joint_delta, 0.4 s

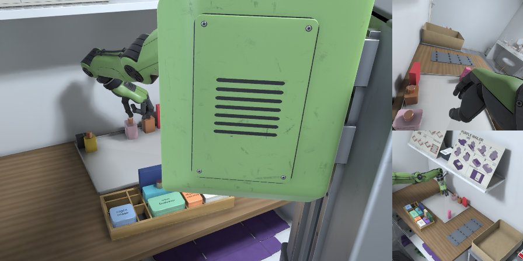R joints 42 46 24 -97 140, 348 -669 139, 3 -22 -98, -100 -7 -2, 29, tips 15 25 125, 23 69 126, 7 69 125, -10 40 66. Torso joints 824. Base. Camera 64 369 662, 7 -87 -48, -100 -10 2

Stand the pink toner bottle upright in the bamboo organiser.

R471528531632274500t500500500i500500500m500500501r500500500 B500500500
